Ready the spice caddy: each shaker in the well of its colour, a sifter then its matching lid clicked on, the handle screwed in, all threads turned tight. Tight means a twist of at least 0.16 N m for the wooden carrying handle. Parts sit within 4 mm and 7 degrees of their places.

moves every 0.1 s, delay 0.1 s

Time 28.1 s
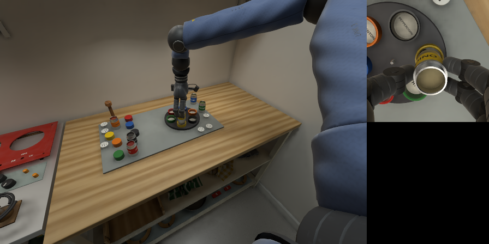C539 R501616409500600500479500402033t500473676i515528677m485529678e597499370

hold
R499502499
R499506499
R499508499
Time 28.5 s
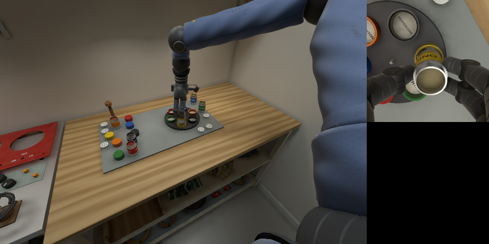C539 R501617409500600500479500402033t500473676i515528677m485529678e597500370

R499507499
R499508498
R499509498
R500508498
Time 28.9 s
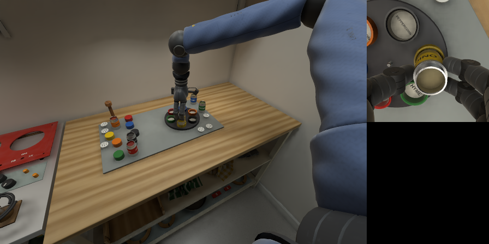C539 R501622409500600500479500402033t500473676i515528677m485529678e597502371

R500506499
hold
hold
Rt500517494i500486496m500485495
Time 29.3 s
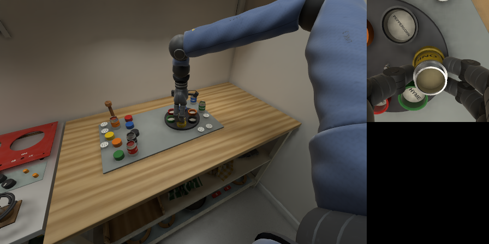C539 R501624409500600500479500402033t500472676i515528677m485529678e597503372

R499499499t500506498i500495499m500495499
R499498499t500499500i500501500m500501500
R499495499t500498500i500502500m500502500
R499487499t500497500i500503500m500503500
R498477497t500497500i500504500m500504500e498489495
R489469489500501500500t500486500i500512500m500512500e494484494
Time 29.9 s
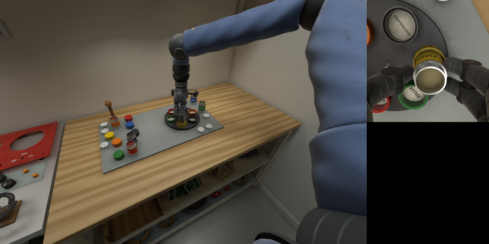C539 R501619408500600500479500402041t500469676i515532678m485532678e597500370

R477468480500502500500t500485500i500513500m500513500e487484496
R466479472500504500500m500510500e478489501
R460493466500505499500
R457500464500506500500
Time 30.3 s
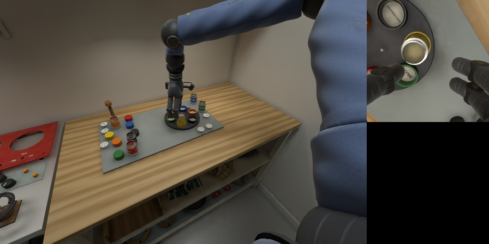C539 R490611400500600500475500403066t500455676i515543678m485544678e589494370

R457502464499506500500t500500501
R457502463499506500500t500500501e465501508
R457501463500505500500e463499506
R457501463500505500500e463500505
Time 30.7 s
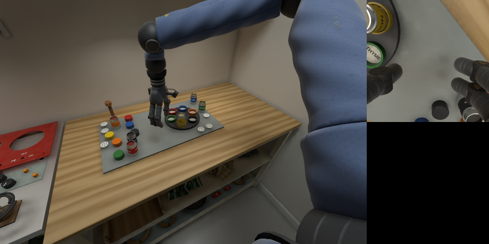C539 R473612385500600500466500406068t500454677i515544678m485544678e574494373

R457501463499506501500e463504505
R457502464499506501500e461504504
R458502465500505501500
R462503468500504500500
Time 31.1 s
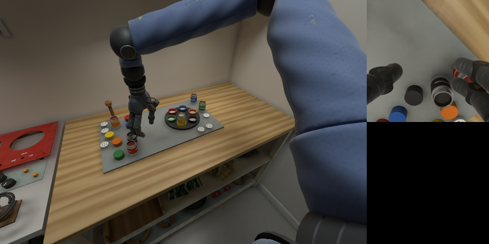C539 R456613371500600500459500409068t500454677i515544678m485544678e557494374

R468504472499504500500
R478507481499503501500
R487508488
hold
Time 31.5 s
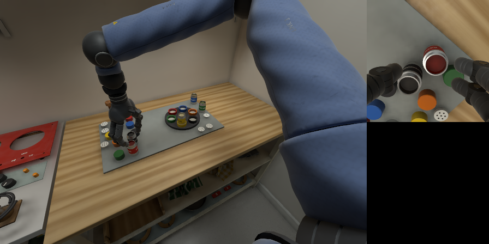C539 R444616361500600500454500411068t500454677i515544678m485544678e547497375

R498501498500500500500
R499499499
hold
hold
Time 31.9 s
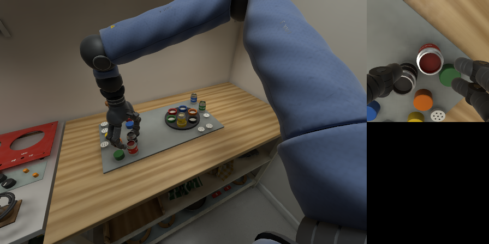C539 R443617361500600500454500411068t500454677i515544678m485544678e546497375

hold
R500499499
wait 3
R502507498t500509500i500492500m500492500e500504502
R503516497t500512500i500488500m500488500e500509504
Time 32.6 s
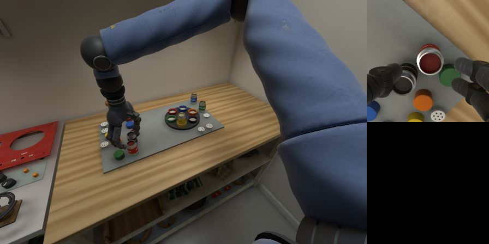C539 R444618361500600500454500411065t500455677i515543678m485543678e546497375

R503521497t500512500m500488500e499513506
R501520497t500512500i500489500m500488500
R500514498t500503499i500499500m500498500
R500509498t500510497i500493499m500493498
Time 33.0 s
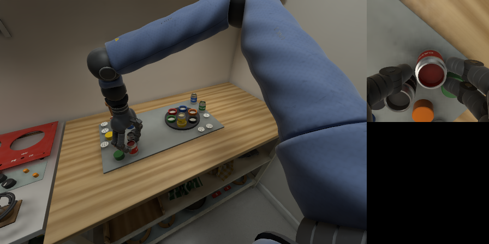C539 R445626360500600500454500411038t500469677i515531678m485530678e545502377

R499504499t500517494i500487497m500487496
Rt500521492i500483495m500484495
Rt500521492i500483495m500483495
Rm500483495
Rt500517495i500486497m500485497
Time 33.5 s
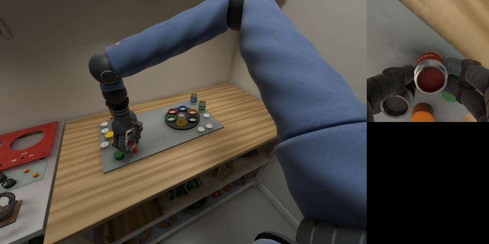C539 R445627360500600500454500411033t500473675i515529677m485529677e545503377

Ri500486496m500485496
Rt500520493i500484495m500483495
Rt500522492i500482495m500481495
R501498499
R506493500
R514487502t500520493i500484495m500483495
R530485507t500515495i500488496m500487496
R543487512e547493498
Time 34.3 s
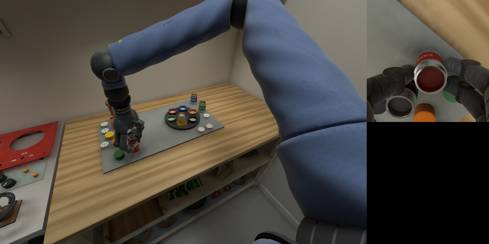C539 R451623362500600500455500411034t500472675i515529678m485529678e553501377

R548490521t500516495i500487496m500486496e552495497
R543490530t500519493i500485495m500484495e547497496
R533491540t500522492i500483495m500482494e537500497
R523491548t500523491e526502498
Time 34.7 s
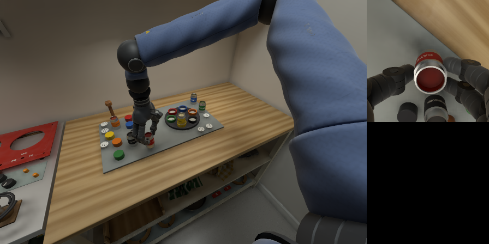C539 R467620372499600500455499411034t500472676i515529677m485529678e572499376

R516490553e517501498
R515490554e512500498
R514490553e507500499
R515490554e504500500
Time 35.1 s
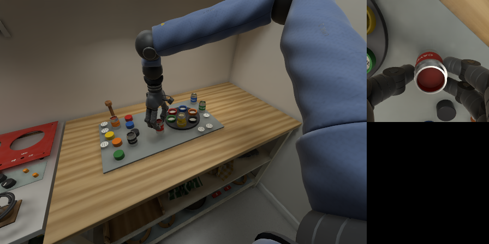C539 R475616394500600499455499411033t500473675i515529677m485529678e578499374

R514490553e501500500
R514491554e498501501
R513491553e495503502
R514492553e492503503
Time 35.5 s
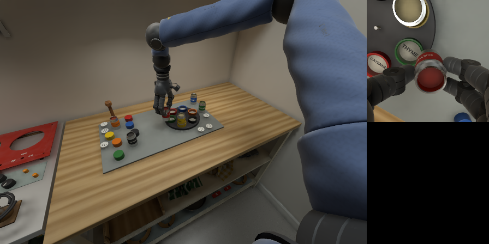C539 R481613417500600498455498411033t500473675i515529677m485529678e577499374

R512497546e490506504
R510503538e489508505
R505509524
R502511511
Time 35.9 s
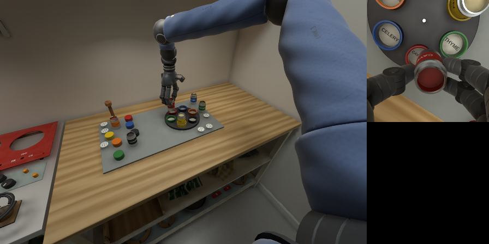C539 R486613435500600498454498411033t500473675i515529677m485529678e574501376

R500507502
hold
hold
hold
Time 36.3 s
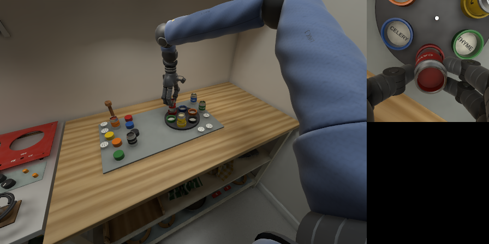C539 R486616437500600499455499411033t500473675i515529677m485529678e574502376

R499499499
R499500499
R499502498
R498504498
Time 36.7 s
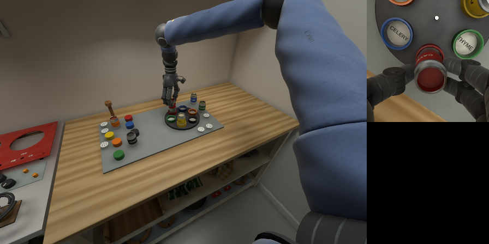C539 R486617437500600500454499411033t500473675i515529677m485529678e574503376

R499506498
R499508499
R500509499
R499508499
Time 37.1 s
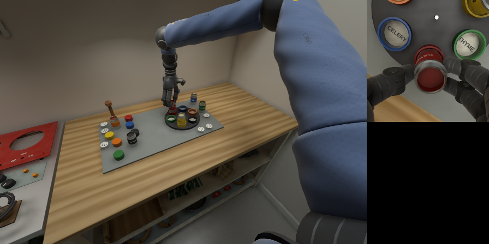C539 R486620437500600500454500411033t500473675i515529677m485529678e573505378

R499506498
R499504498
hold
hold
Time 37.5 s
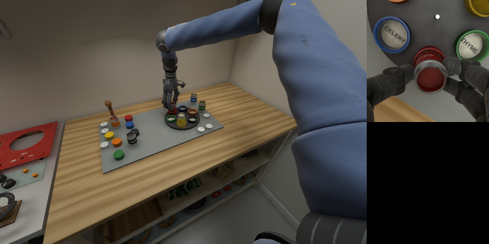C539 R486623437500600500454500411033t500473675i515529677m485529677e574506378

Rt500511497i500491498m500491498
R499499499t500499500i500499500m500499500
R499498499t500498500i500501500m500501500
R500496499t500498500i500503500m500503500
R500488499t500497500i500504500m500504500
R501478500t500492500i500508500m500508500
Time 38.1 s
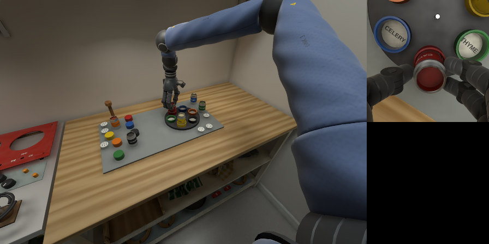C539 R486621437500600499454499411040t500469676i515532678m485532678e574505377

R509470509t500485500i500513500m500513500e500486494
R519470519
R529480529t500492501
R535494536t500497501
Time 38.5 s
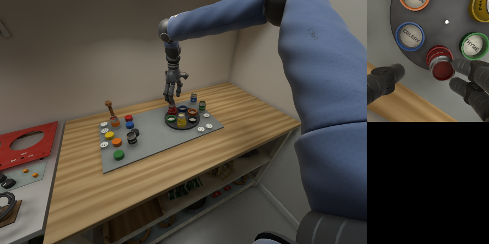C539 R493610445499600500454499411065t500455676i515543678m485544678e576500376

R537503539
R537504539t500499500e498509504
R537503538
R536503537
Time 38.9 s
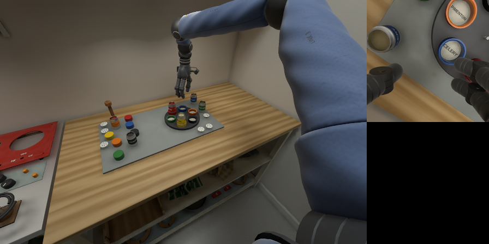C539 R511612463499600499454499411068t500454677i515544678m485544678e576503376

R532504532
R527506528
R519508519
R510508510
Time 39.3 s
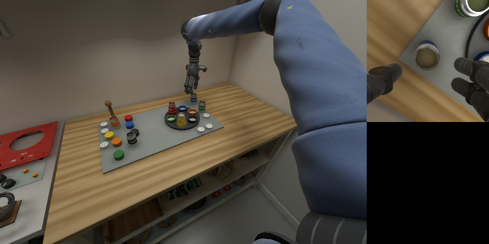C540 R520615474499600499455499411068t500454677i515544678m485544678e574508378

R504505503
hold
hold
hold
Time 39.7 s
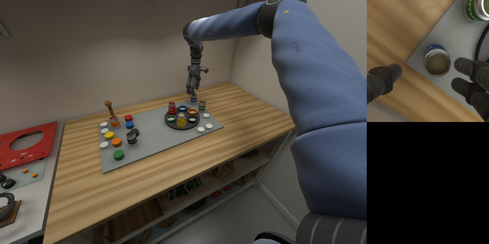C539 R521617475500600500454500411068t500454677i515544678m485544678e574509379

hold
hold
R499498498
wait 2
R500498498
hold
R500497497
R499493494
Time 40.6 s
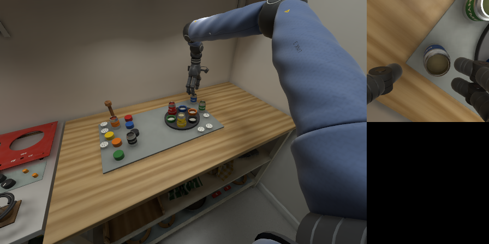C539 R522616474500600500454500411068t500454677i515544678m485544678e575509379

R499490491
R498496491
R499504493
R499506495
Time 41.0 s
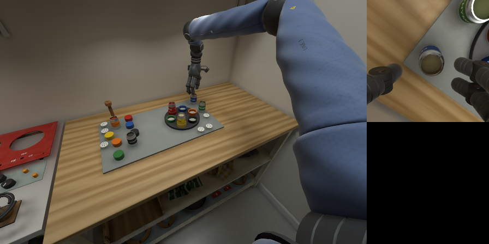C539 R521615472500600500454500411068t500454677i515544678m485544678e577508378

hold
hold
hold
hold
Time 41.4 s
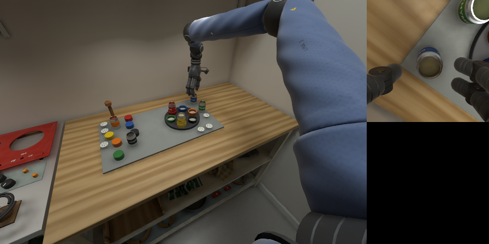C539 R521616471500600500454500411068t500454677i515544678m485544678e578508378

R499506499t500504500i500496500m500496500
R499514499t500512500i500488500m500488500e495509504
R500520499t500512500e496512505
R500519499t500512500i500488500m500488500
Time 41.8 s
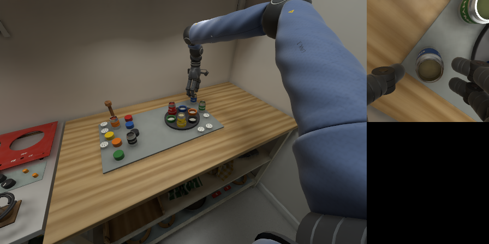C539 R521622472500600499455499411051t500463677i515536678m485536678e577510379

R500514498501501500500t500504500i500498500m500498500
R499508498t500507498i500495499m500495499
Rt500514495i500489497m500489497
Rt500524492i500481495m500481495
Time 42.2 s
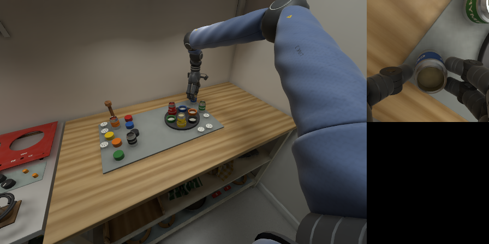C539 R521627472500600500454500411036t500471675i515530677m485530677e578512380

Rt500522492i500481495m500482495
Rt500522492
Rt500522492i500481495m500482495
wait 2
R497490495500498500500
R492481489500496500500
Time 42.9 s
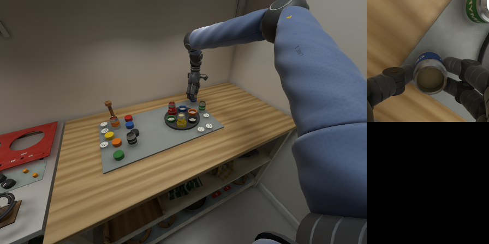C540 R521626471500600500455500411033t500472675i515529678m485528677e578512379

R484474478500490500500
R477473468500485499500
R472476462500482499500
R469479460500480500500
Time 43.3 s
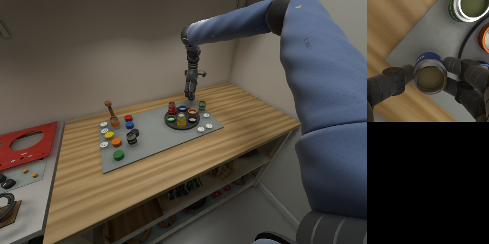C539 R514617462500600501469501405033t500472675i515529678m485528677e580503375

R472487462499481500500e497485494
R476495468499485500500e495490496
R482503477499490500500
R490507486499495501500
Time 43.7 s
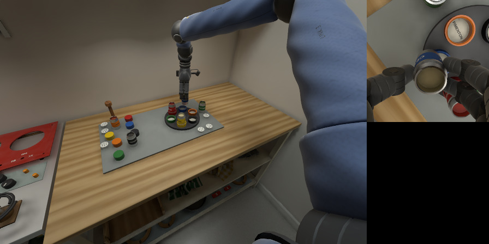C539 R503614447501600501494501400033t500472675i515529678m485528677e580497373

R496506493499498501500
hold
hold
hold
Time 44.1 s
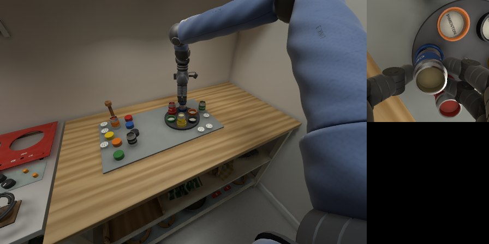C539 R502616445500600500496500400033t500472675i515529678m485528677e580498373

hold
R499502498
R499506498
R500508498
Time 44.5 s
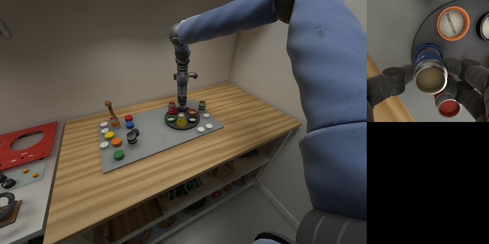C539 R502617445500600500496500400033t500472675i515529678m485528677e580499374

R500507499
R499507499
R499508498e500514506
R499508498e503518507
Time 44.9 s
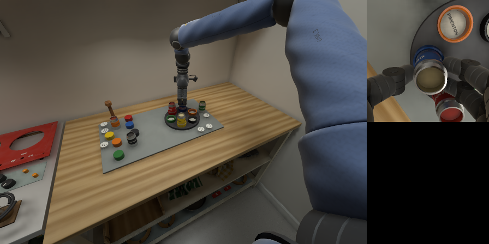C539 R502621445500600500496500400033t500472675i515529678m485528677e581502375

R500506499e503517507
R499502499e501510504
Re499507503
hold
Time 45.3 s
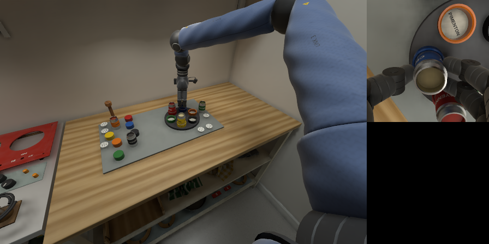C539 R502623445500600500496500400033t500472675i515529678m485528677e582506377

hold
Rt500517495i500486496m500487496
R500499499t500506499i500495499m500495499
R500497499t500499500i500501500m500501500
R500495499t500498500i500502500m500502500
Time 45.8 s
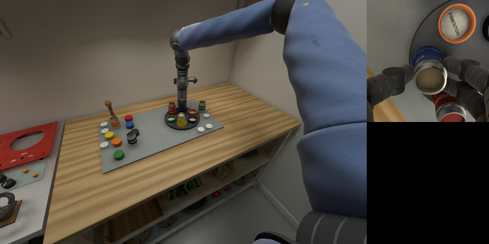C539 R502623445500600500496500400034t500471676i515529678m485528677e582506377

R500487498t500497499i500503500m500503500
R498478496t500497500i500504500m500504500
R490470489t500487500i500512500m500512500
R482469480t500486501i500513500m500513500
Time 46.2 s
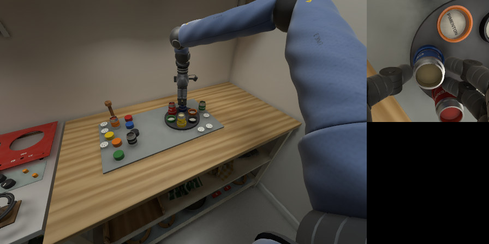C539 R502617445500600500496500400042t500468675i515533678m485532678e582502375

R472477469i500510500e490487496
R466491462e487493499
R463499459
R464501458
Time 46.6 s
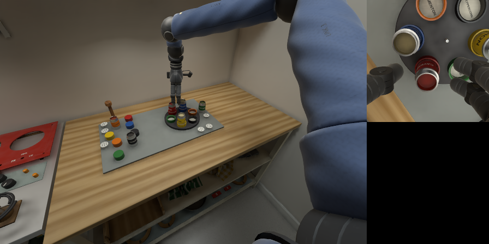C539 R490610432500600500496500400066t500455676i515544678m485543678e579497374

R464501459
R464501459e481500503
R463501458
R463500458
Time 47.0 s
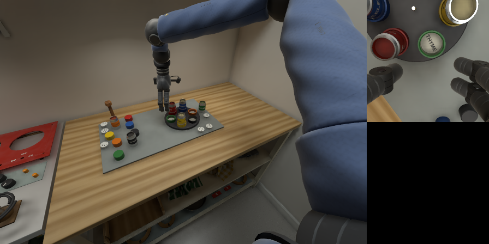C539 R475612415500600500496500400067t500454676i515544678m485544678e571497374

R464501459
R464501459e475501502
R464502458
R464501458
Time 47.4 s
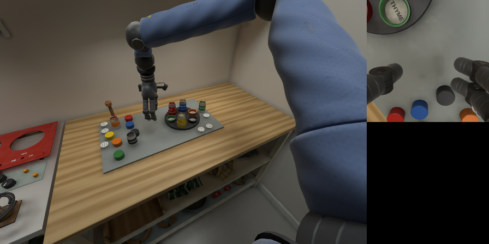C539 R461612398500600500496500400067t500454676i515544678m485544678e561496375

R464502458
R465502460e469502500
R469503465
R474503470
